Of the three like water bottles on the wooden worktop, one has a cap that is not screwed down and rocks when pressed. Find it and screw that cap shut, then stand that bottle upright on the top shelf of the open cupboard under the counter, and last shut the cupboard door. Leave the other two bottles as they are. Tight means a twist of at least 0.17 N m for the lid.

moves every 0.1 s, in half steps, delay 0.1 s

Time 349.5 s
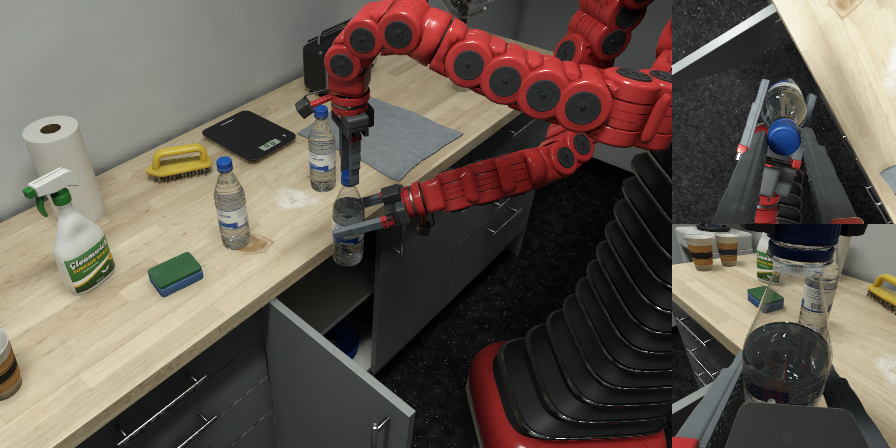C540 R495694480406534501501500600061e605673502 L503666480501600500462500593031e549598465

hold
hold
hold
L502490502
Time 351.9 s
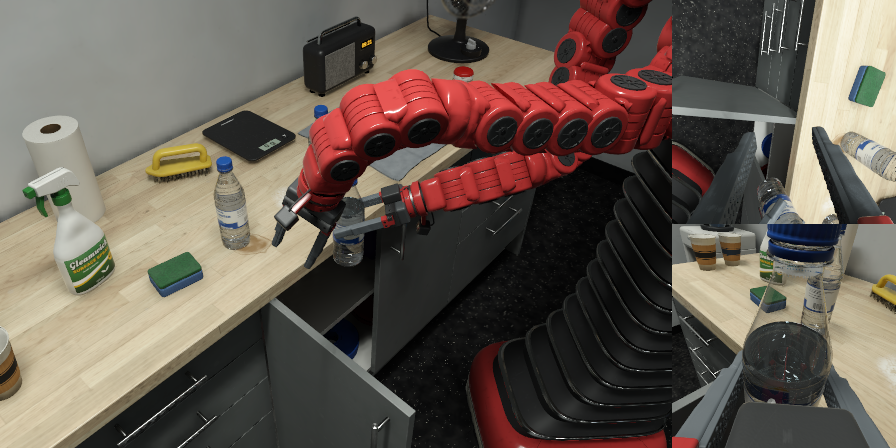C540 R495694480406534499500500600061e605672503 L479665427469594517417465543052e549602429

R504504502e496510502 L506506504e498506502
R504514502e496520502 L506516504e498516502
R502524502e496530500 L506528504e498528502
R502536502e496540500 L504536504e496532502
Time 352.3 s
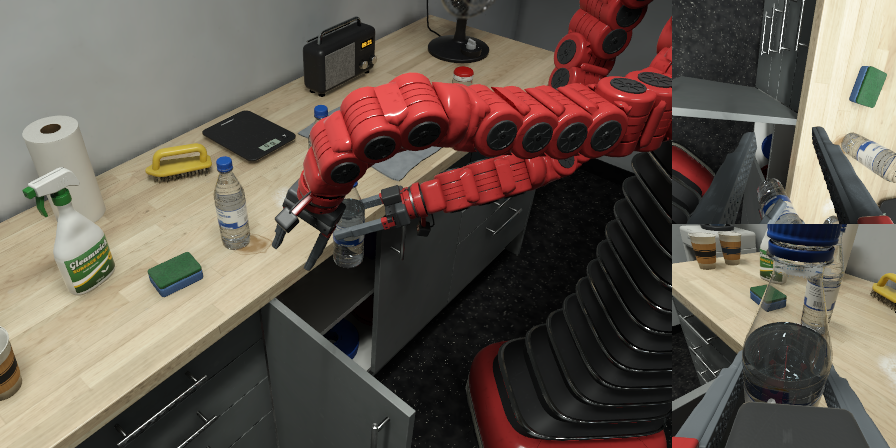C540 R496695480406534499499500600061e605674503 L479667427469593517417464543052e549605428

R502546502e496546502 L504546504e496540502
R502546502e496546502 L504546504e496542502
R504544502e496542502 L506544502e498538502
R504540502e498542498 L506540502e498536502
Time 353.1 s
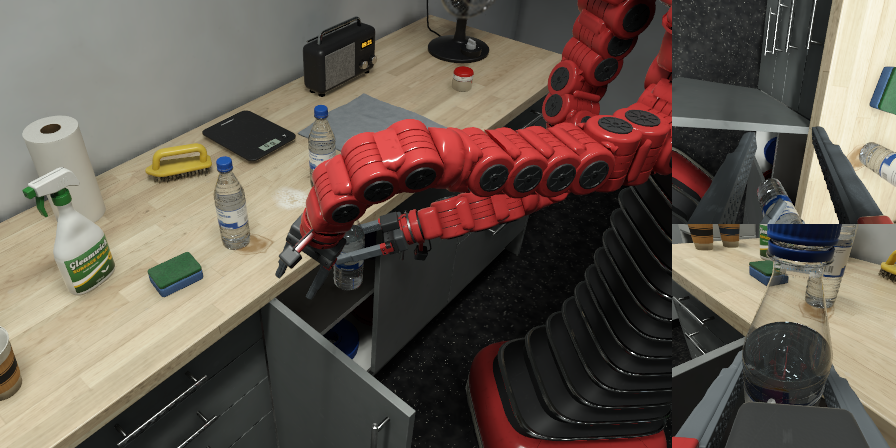C540 R496713480406534499500500600061e605691503 L479684427469593517417464543052e549622428

R502536502e496542500 L504538502e498532502
R504540502e496544498 L504542502e498536502
R502546502e496552500 L504546502e498542502
R502548500e496554502 L504548502e498544502
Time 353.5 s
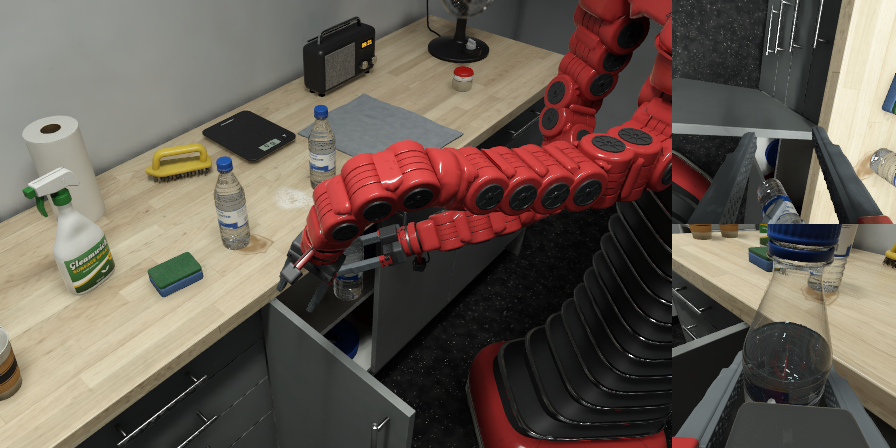C540 R496722480406534499500500600061e605701503 L479694427469593517417464543052e549633429

R502544500e496550502 L504546502e498542502
R504540502e498544500 L504542502e498538502
R504542502e498546500 L506544504e498540502
R502544502e496548502 L506544504e498542502
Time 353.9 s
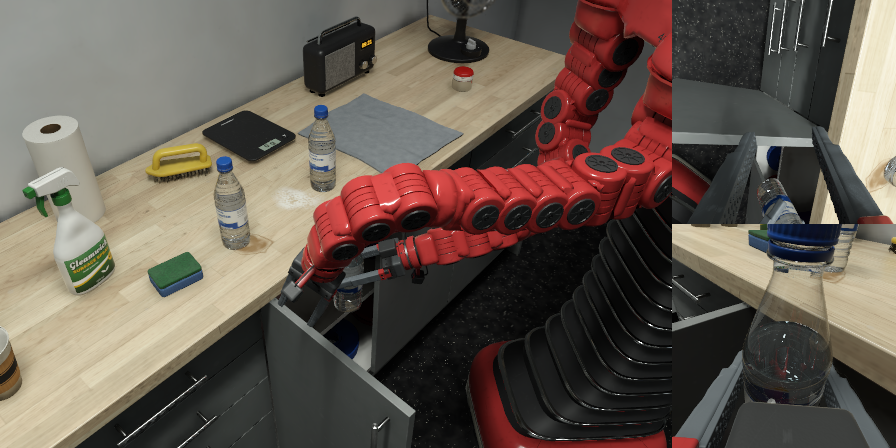C540 R495730480406534499499500600061e605708503 L479702427469593517417464543052e549639429

R502540502e496544502 L504540502e498536502
R502538502e498540500 L504540502e496534502
R504534502e498536498 L504534502e498530502
R502540502e496544500 L504542502e498538502
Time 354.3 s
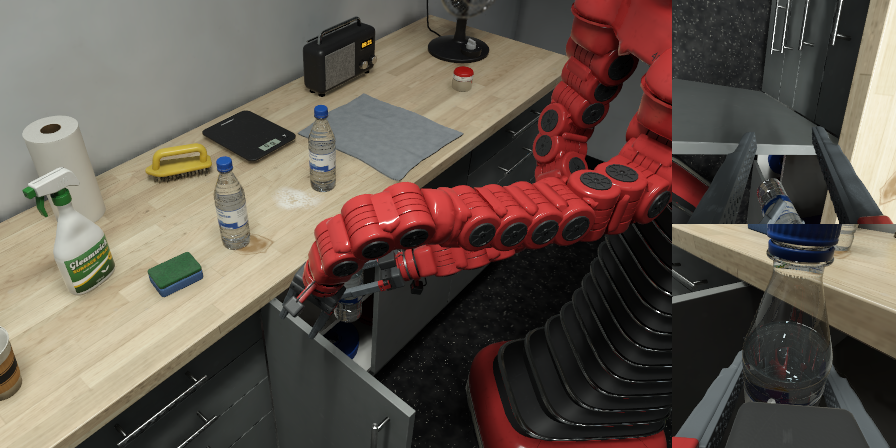C540 R495739480406534499500500600061e605717503 L479710427469593517417464543052e549648429

R502546502e496550500 L504546502e498542502
R502548502e496554502 L504552504e498546502
R502544500e498550500 L504546502e498542502
R502542500e498546500 L504542502e498538502
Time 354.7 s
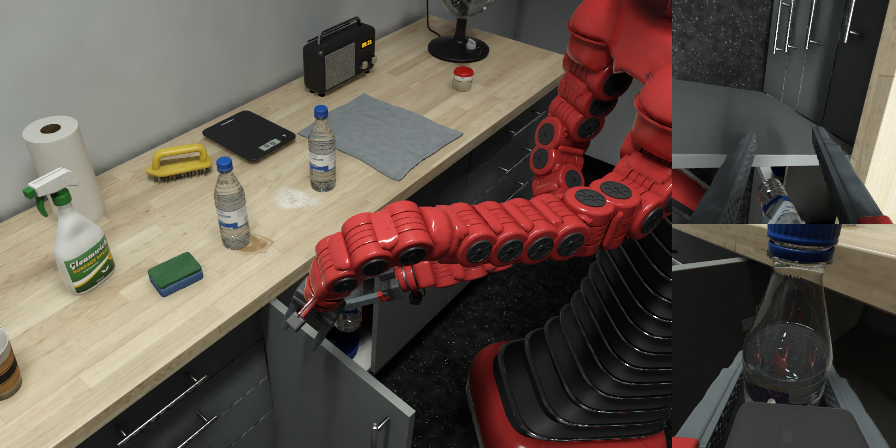C540 R495748480406534499500500600061e605725503 L479719427469593517417464543052e549657429

R502534502e498542500 L504534502e498534502
R502528502e498534498 L504528502e498526502
R502516502e500522496 L504516502e498514502
R502506502e498512498 L504506502e498502502
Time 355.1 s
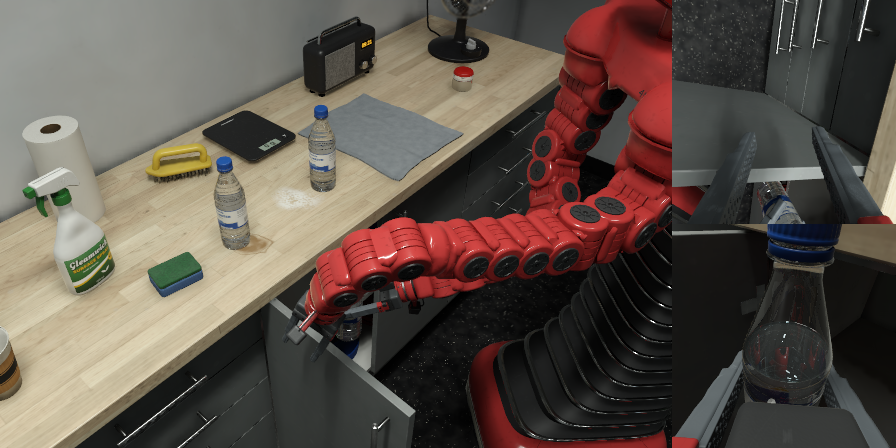C540 R495755480406534499499500600061e605733503 L479727427469593517417464543052e549664429

Re498504500 Le498494502
hold
hold
hold
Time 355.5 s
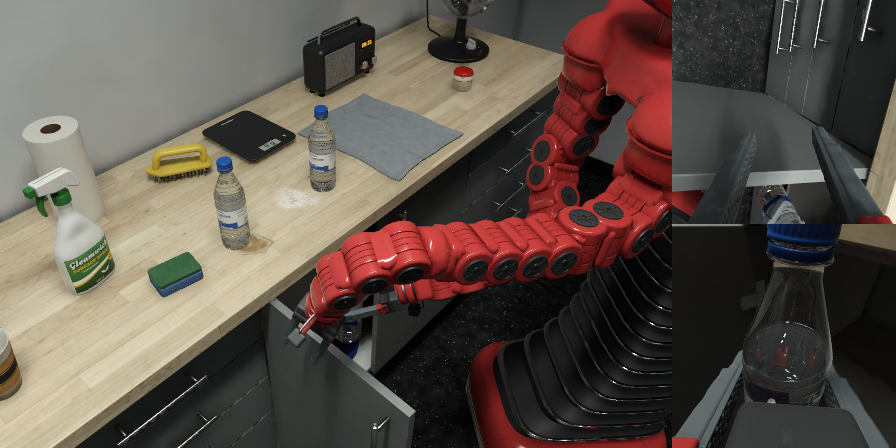C540 R495756480406534499500500600061e605735503 L479728427469593517417464543052e549665429

R500504508
R495516516500502502500
R488536529500506502500
R482554541500508500500
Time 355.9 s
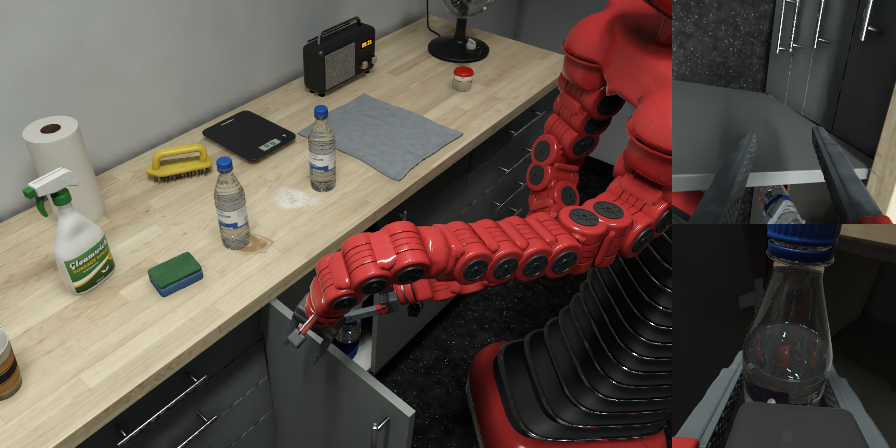C540 R495758481406534500500500600061e604736504 L479728427469593517417464543052e549665429

R475570559500510498500
R468576572500510498500
R466572584500512500500
R463564592500512500500
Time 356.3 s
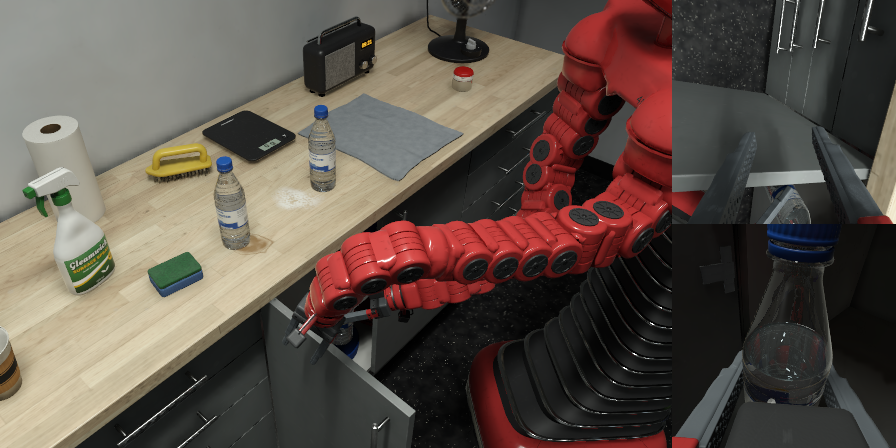C540 R490770491406534506506500600061e599744510 L479728427469593517417464543052e549665429

R461550598498512500500
R459540604498510498500
R461530606498508498500
R461520606500508500500
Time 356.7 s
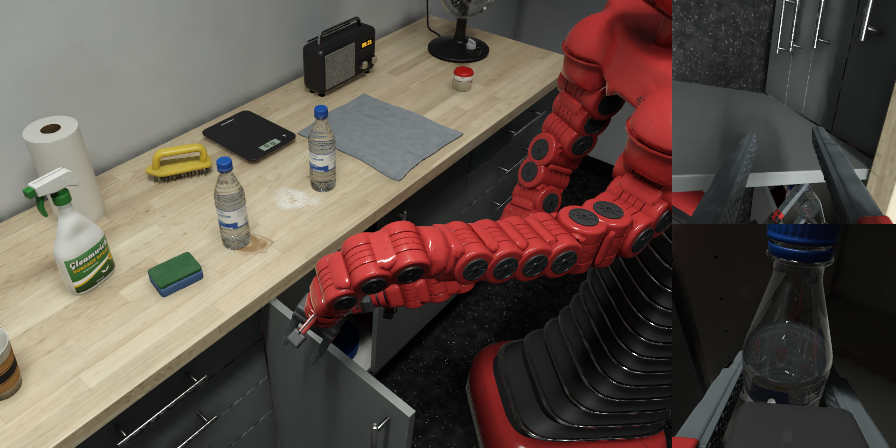C540 R482781508407533513513500599061e591749520 L479728427469593517417464543052e549665429

R462514610500510500500
R463516604500508500500
R470524587500506500500
R477534563500504500500
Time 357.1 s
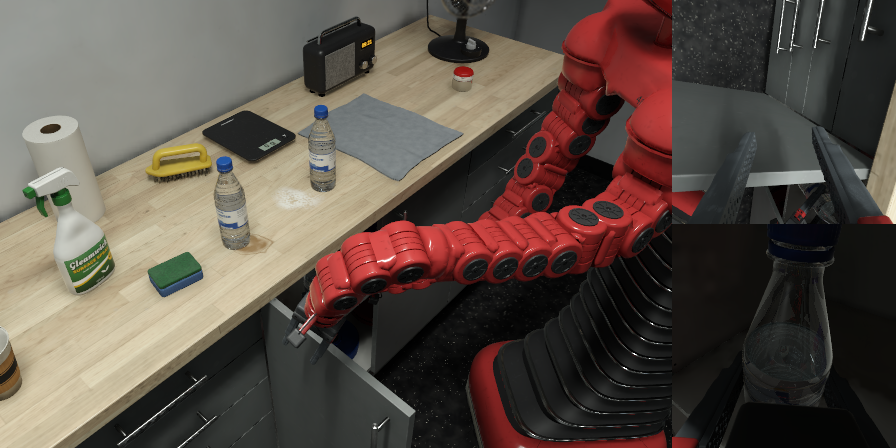C540 R474786527407533518519500598061e584750530 L479728427469593517417464543052e549665429

R488536533
R497532516
R504526504
R504514500
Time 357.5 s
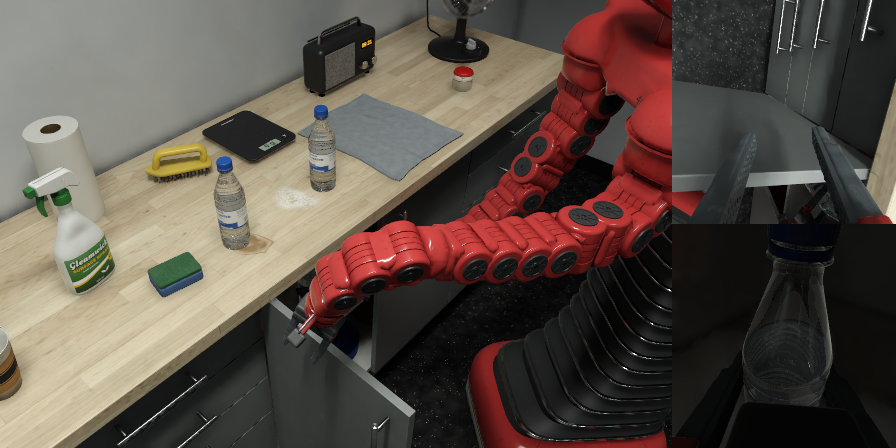C540 R470793535408533519520500598061e578751535 L479728427469593517417464543052e549665429

R502504500
hold
hold
hold
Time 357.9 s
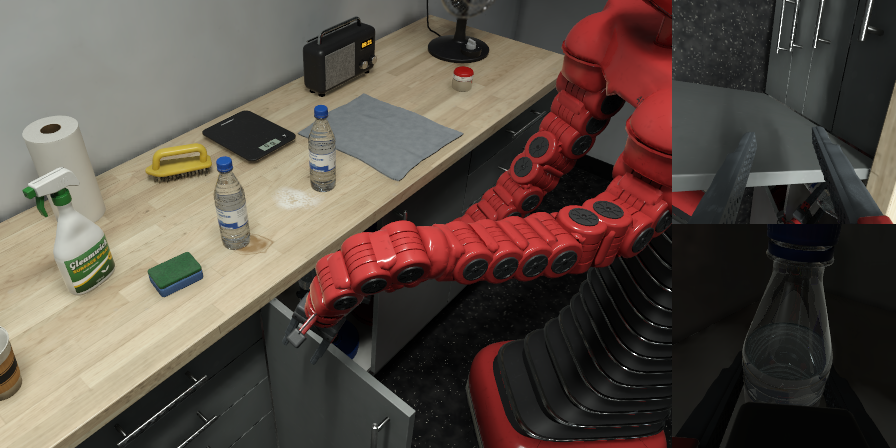C540 R471795535408534519520500598061e577750534 L479728427469593517417464543052e549665429

R502498500
R502502500
hold
hold
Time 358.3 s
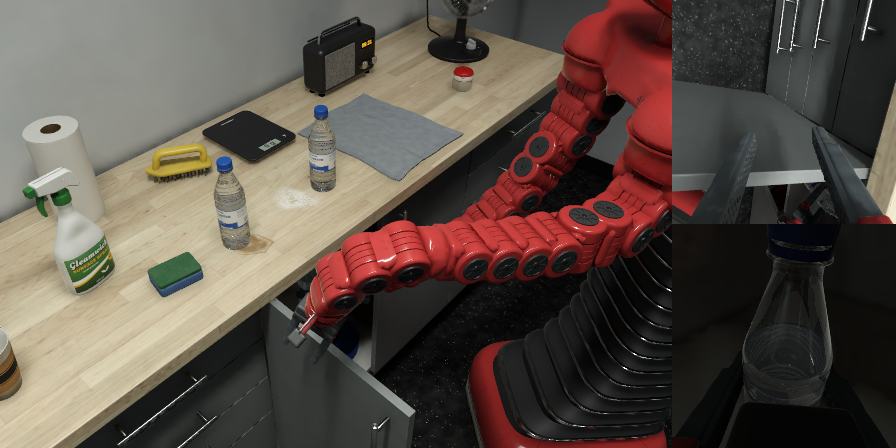C540 R470795535408534519520500598061e577750534 L479728427469593517417464543052e549665429

hold
hold
R506504500498502500519
hold
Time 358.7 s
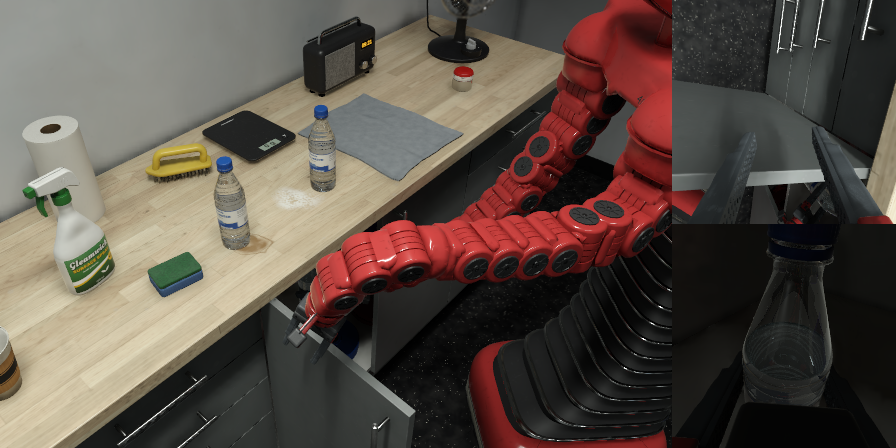C540 R470795535408534519520500598061e577750534 L479728427469593517417464543052e549665429

R506504500500500500500
hold
hold
hold
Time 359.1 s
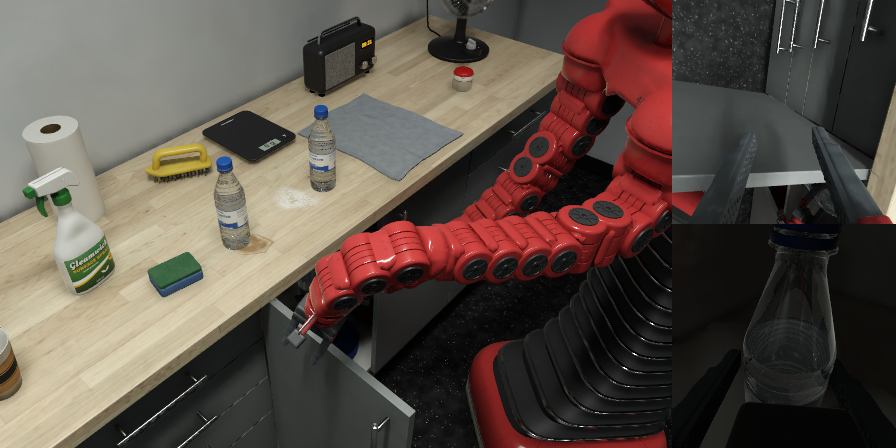C540 R470796535408534519521500598080e577750534 L479728427469593517417464543052e549665429

R508496500
R520496499
R542494492
R571492486
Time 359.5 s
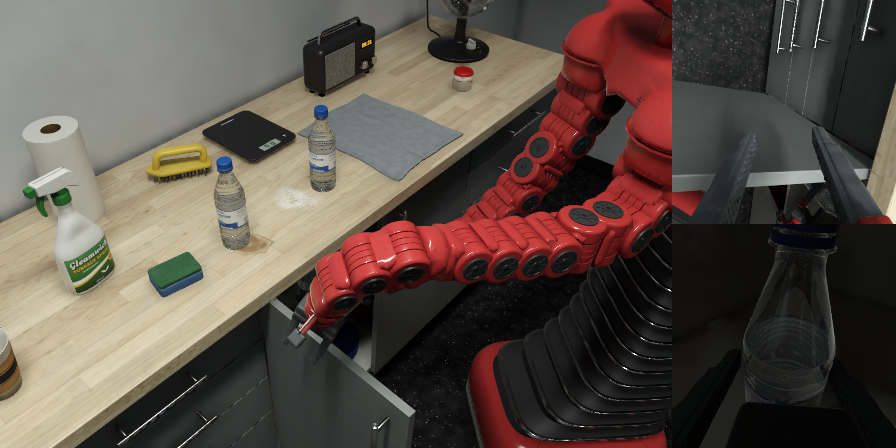C540 R473797535408534520521500598080e581752534 L479728427469593517417465543052e549665429

R599492479e609538487
R619490476e627536478
R631488475 L504500502500500502494
R636490473 L504506504
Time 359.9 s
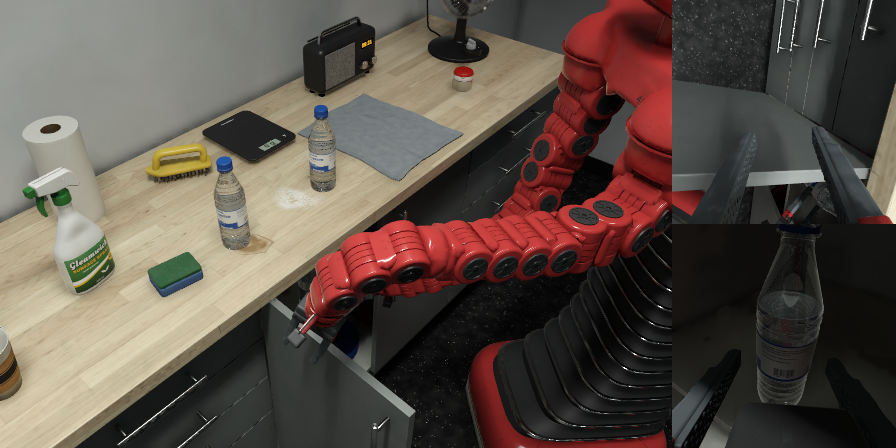C540 R491796531408535519521500598080e603758531 L479728427469593517417465543052e549665428

R638492473 L506514504
R638494473502498504500 L506522506
R637496481502496504500 L506530506500498500494
R638500495502492506500e635506529 L508534506
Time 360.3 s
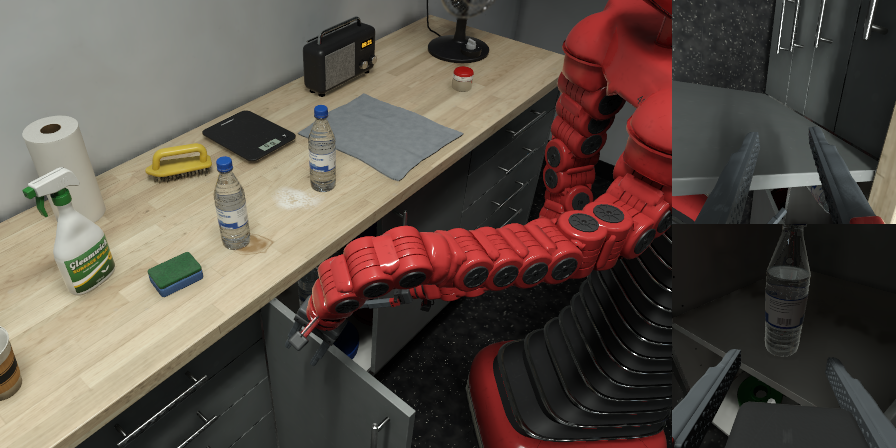C540 R516795526408535518519500598080e629760529 L480731427468593517417464543040e549671429

R638506511502486506500 L508534506500498500494
R635510527500478506500 L508530506
R624514536500474506500 L508528508500500500494
R608516542502474506500 L509526510
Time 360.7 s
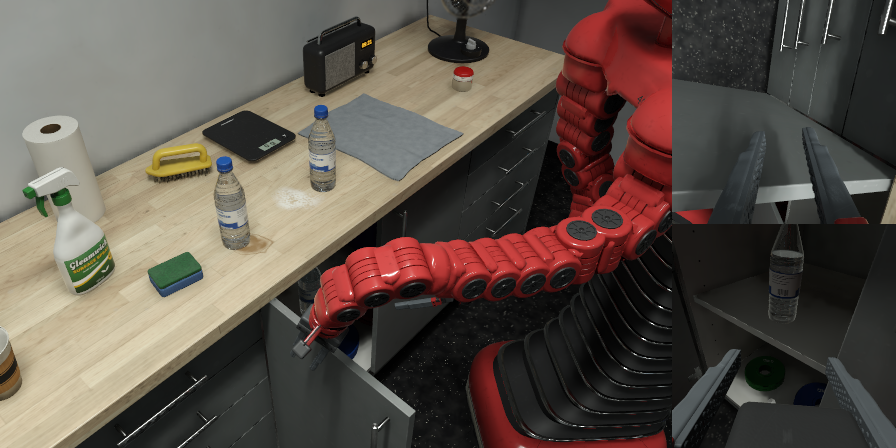C540 R538796528407534510511501599080e648760537 L480737428469593517417464543034e550677429

R582512534502478506500 L512522509500500500494
R557508527500484504500 L510516508
R533504516500490504500 L508510506500500502494
hold
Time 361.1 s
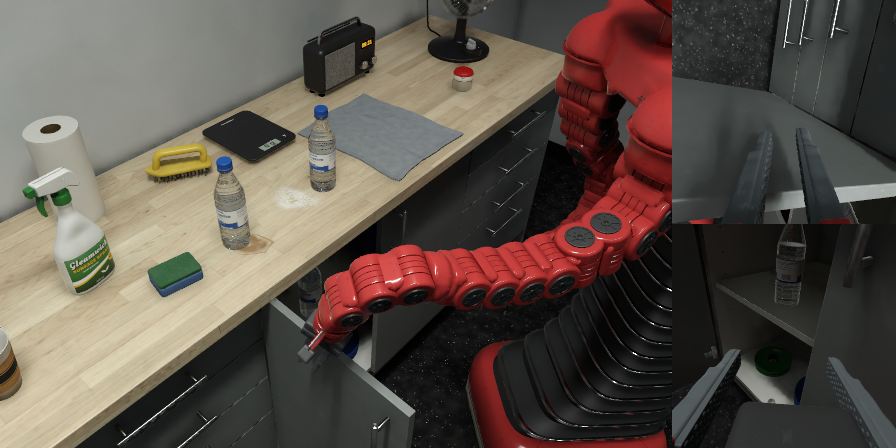C540 R555799535405532496496501600080e663760560 L482742430469593517417464543016e551684431

R506498502 L504500502500500500494
hold
L502496500500500500497
hold
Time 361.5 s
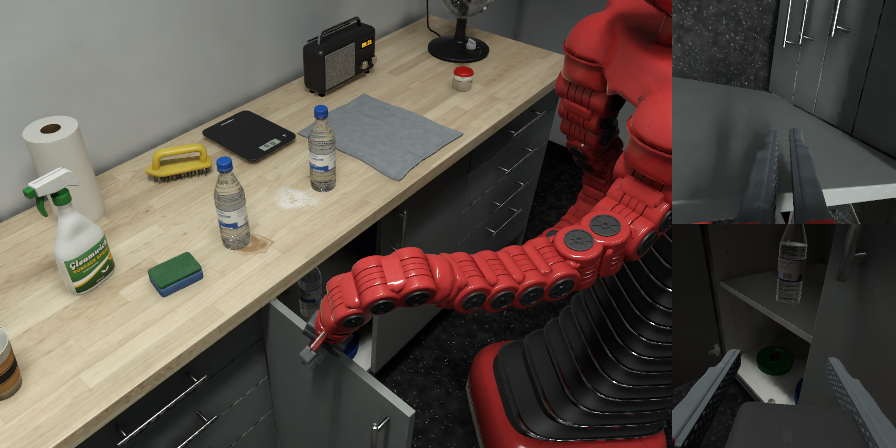C540 R557799536405531495495501600080e663760561 L482742430469593517417464543010e551685431

L502498500500500500497
hold
R500500498
hold
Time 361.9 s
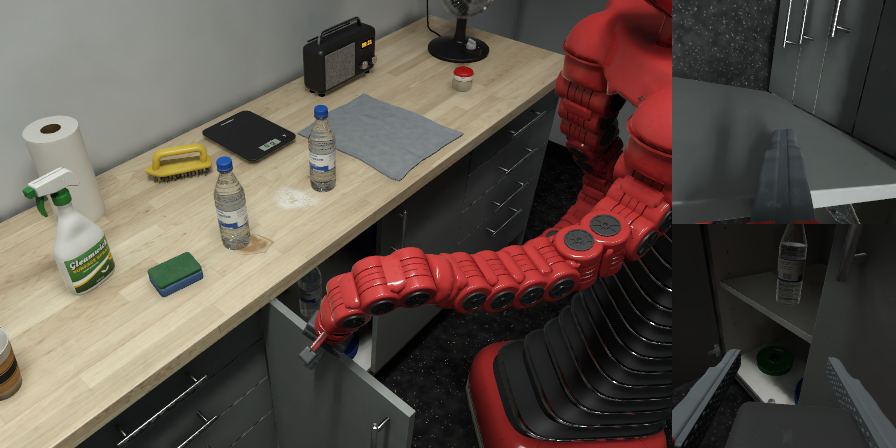C540 R557799536405531495495501600080e663760561 L483742430469593517417464543000e552685431

hold
hold
L509496510
L519496519
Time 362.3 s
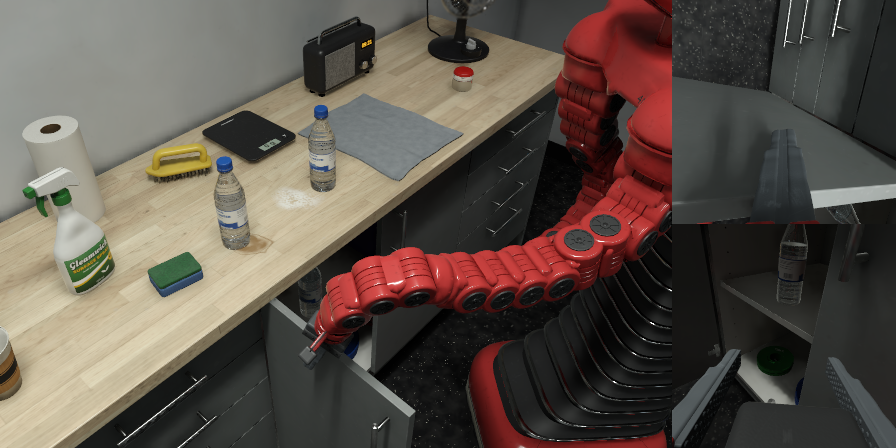C540 R556799536405531495495501600080e663760561 L483742430469593517417464543000e551685431

L530496532502500502500
L538500540
L540500542504500504500
L534500538
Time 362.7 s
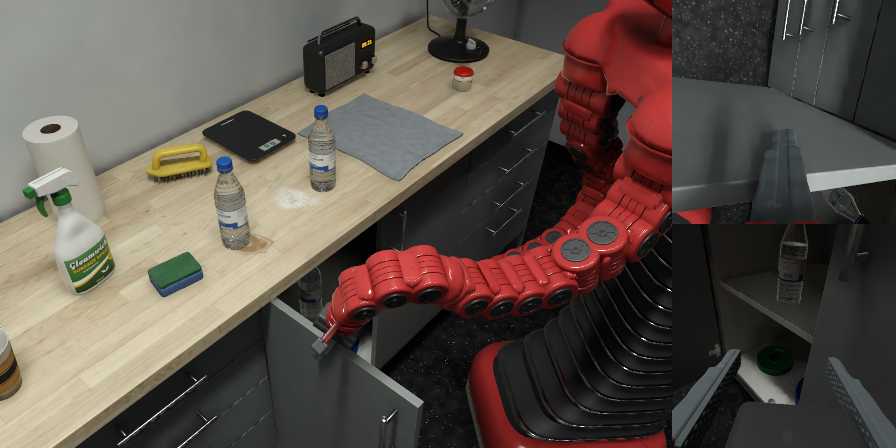C540 R556799536405531495495501600080e663760561 L489742437467593518418462542000e556695437

L526502533504500504500
Re500500500 L524502533504502504500e522520537
Re500500500 L530502544507502510500e535520558
L533496558511500517500e548520585
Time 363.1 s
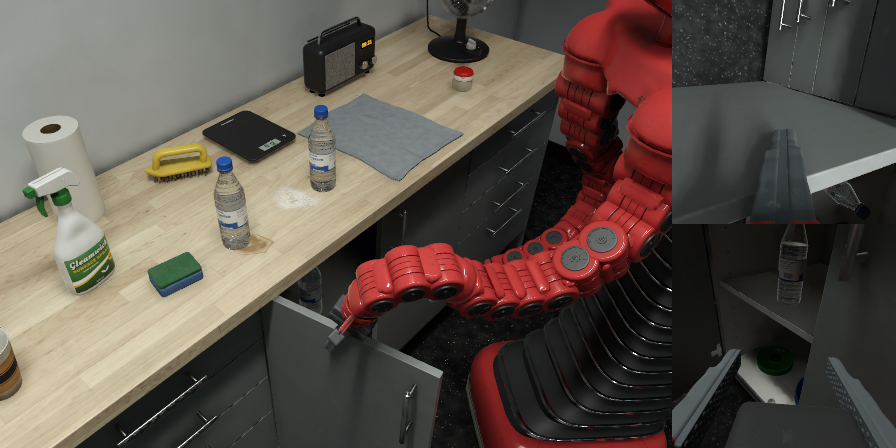C540 R556799535405531495495501600080e663760561 L493743442464591519419459541000e559700441

Re500500498 L537492570515500523500e551526603
Re500500496 L536494582519500529500e552536611
L532500588518500531500e553542609
L523504591518500531500
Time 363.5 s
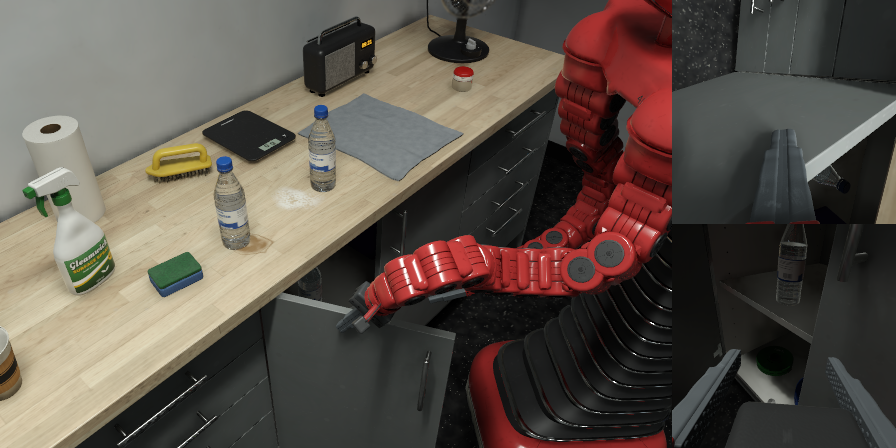C540 R556799536405531495495501600080e663760561 L499741455449581528427442536000e568705460

R502498500 L515508591519502529500
L507516590517502527500e551560567
L499522590513500523500e547562560
L494530586509500518500e541552556
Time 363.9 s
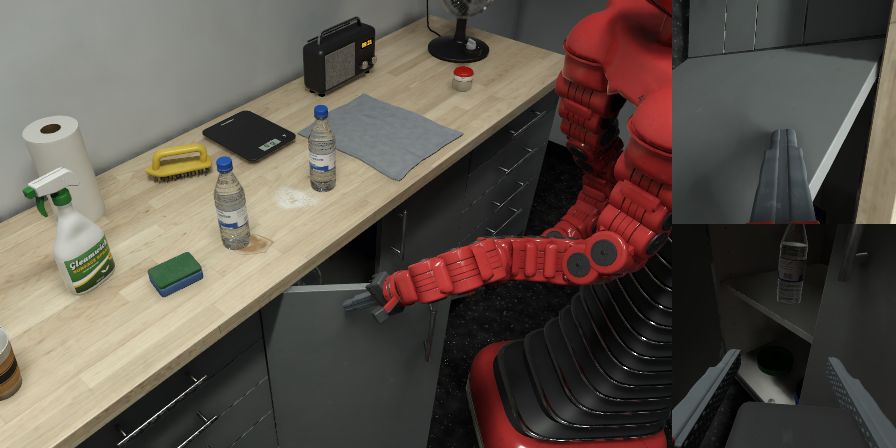C540 R557799536405531495495501600080e663760561 L501744473433565536441424528000e580717479

R500498500 L488534581507502512500e532542546
L482534573e522540533
L481530563502500504500
L481528555
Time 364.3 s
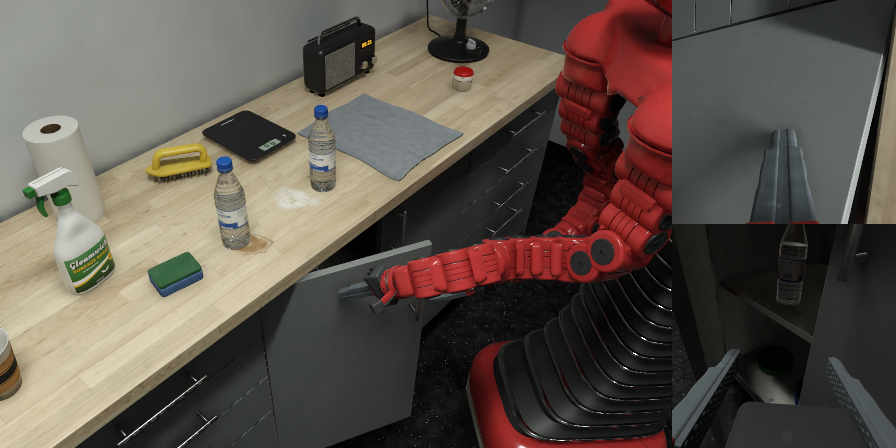C540 R556799536405531495495501600080e663760560 L498750485431561539445421526000e583723485

L480522547
L480518543
L480512537
L480508533
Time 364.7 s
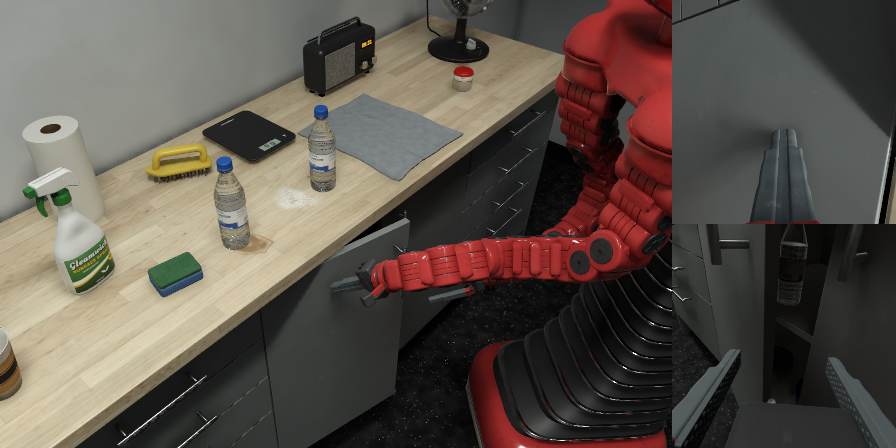C540 R556799536405531495495501600080e663760560 L493754494430560539446420526000e584726489

L482506531
L483502523
L489500515
L496498508
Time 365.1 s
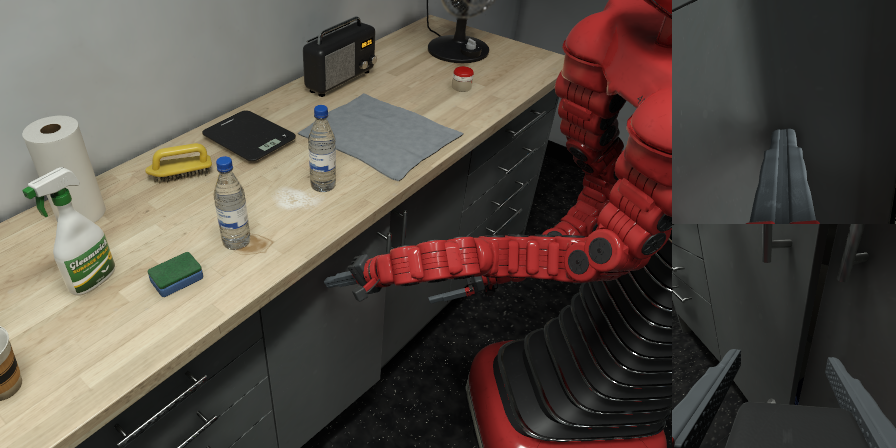C540 R556799536405531495495501600080e663760560 L490755499430560539446420526000e583726490

hold
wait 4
L498498498
hold
hold
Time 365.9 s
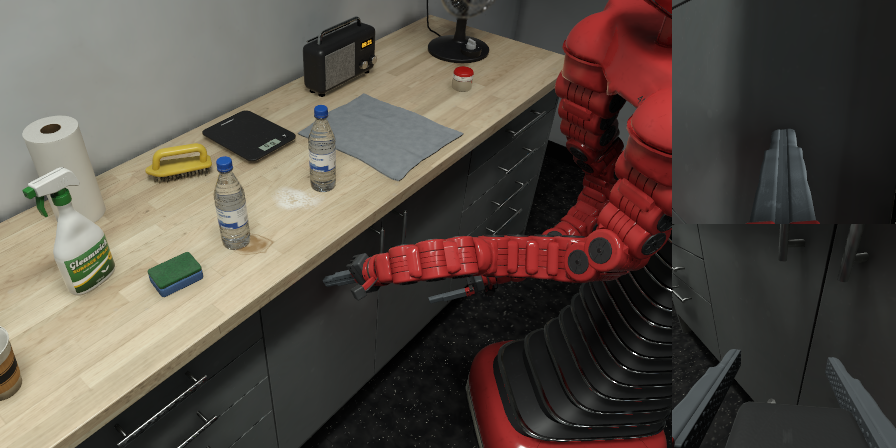C540 R556799536405531495495501600080e663760560 L489755499430560539446420526000e582726490

hold
L510496493
L519496483500500500540
L538498468500500500540
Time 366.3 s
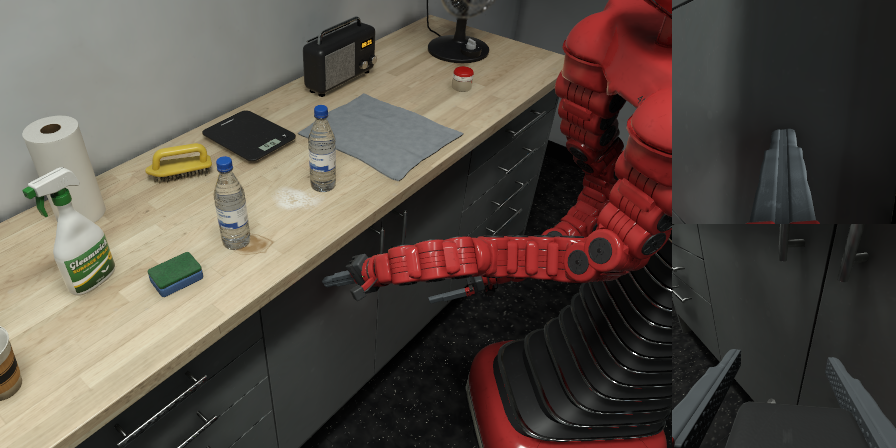C540 R556799536405531495495501600080e663760560 L489755499430560539446420526000e582726490

L552498455500500500540
L561498443500500500540e531506490
L561500445500500498540
L546498454500500498540
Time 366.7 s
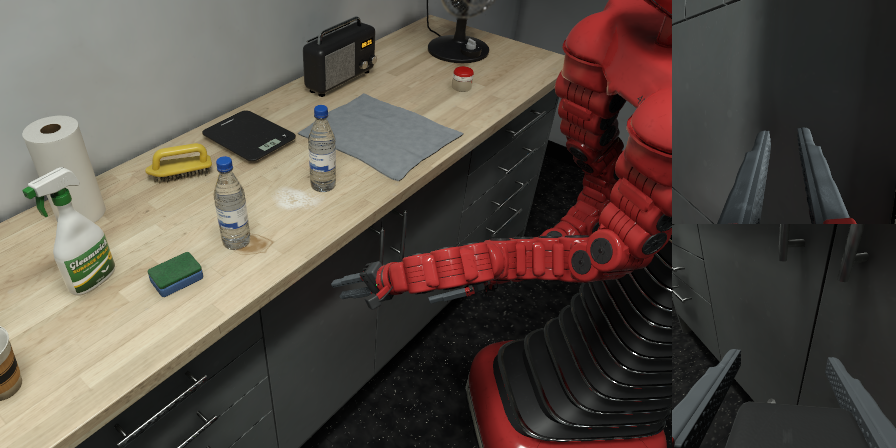C540 R556799536405531495495501600080e663760560 L498755492430560538446420526032e587728489

L534500470500500498533
L519500485
L508500494500502500500
hold
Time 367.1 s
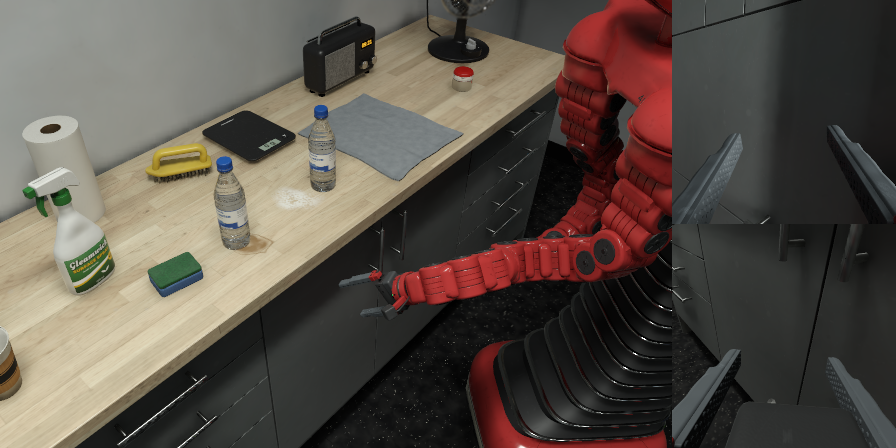C540 R556799536405531495495501600080e663760561 L505755485430560538446420526080e590728488

hold
hold
hold
hold
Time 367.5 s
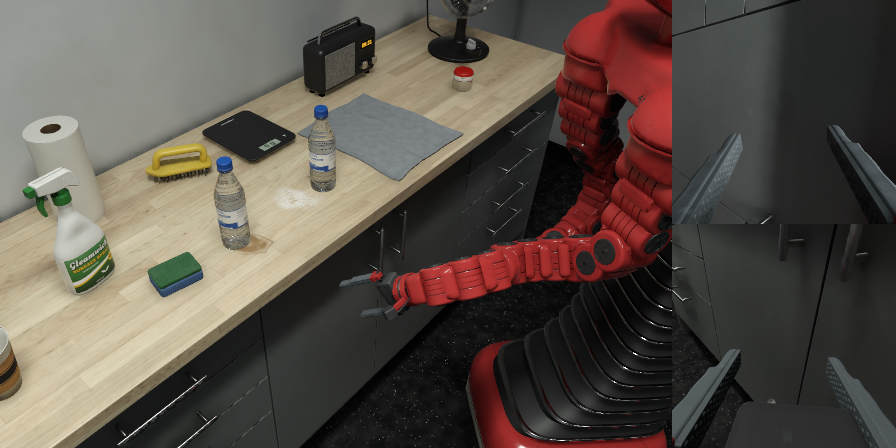C540 R556799536405531495495501600080e663760560 L505755485430560539446420526080e590729487

hold
hold
hold
hold
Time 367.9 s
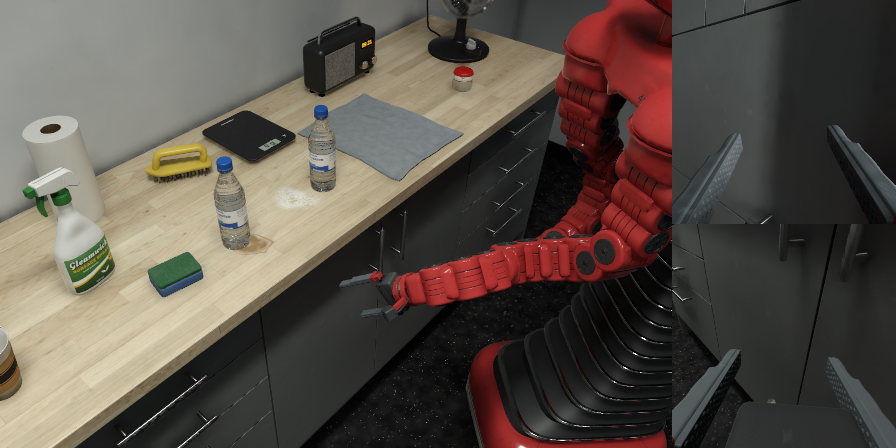C540 R556799536405531495495501600080e663760560 L505755485430560539446420526080e590729487

hold
hold
hold
hold
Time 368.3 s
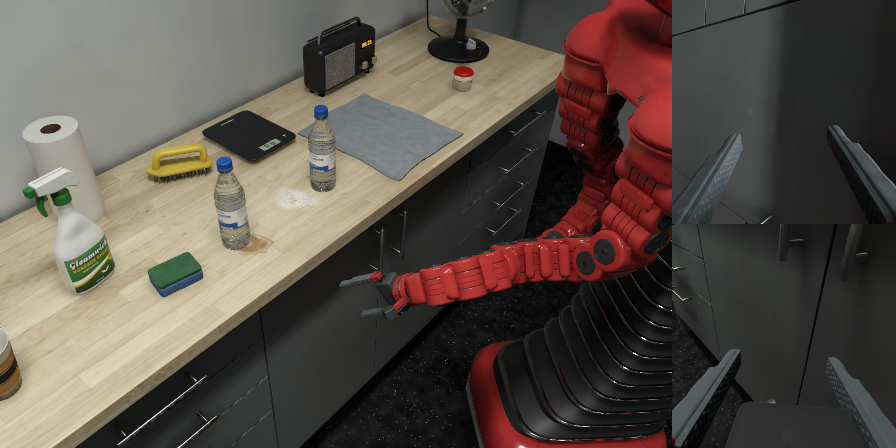C540 R556799536405531495495501600080e663760560 L505755485430560539446420526080e590729487

done
